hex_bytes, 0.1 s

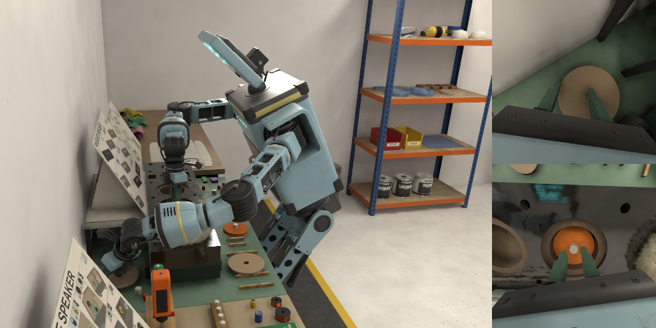R -230 691 1491, 1 100 0, 48 0 -88, 26. L -387 803 1178, -46 85 26, 53 3 85, 50. Base. Camera 835, 1 34 94, 100 -3 0

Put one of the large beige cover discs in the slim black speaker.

8018047DE800800800C488197FD7CD8008008009D4800800800
